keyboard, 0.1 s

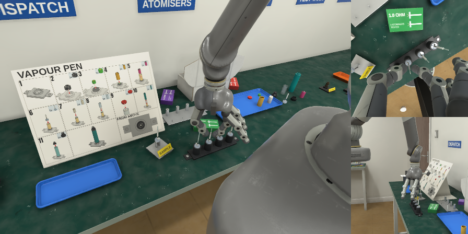R 144 464 528, 10 99 2, 98 -10 -15, 9, tips 0 -18 176, 30 110 168, 0 15 179, -30 111 168. Camera 1354, 3 61 79, 100 -6 0

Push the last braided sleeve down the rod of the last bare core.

> z2 index 0 3 -2 ring 0 3 -3
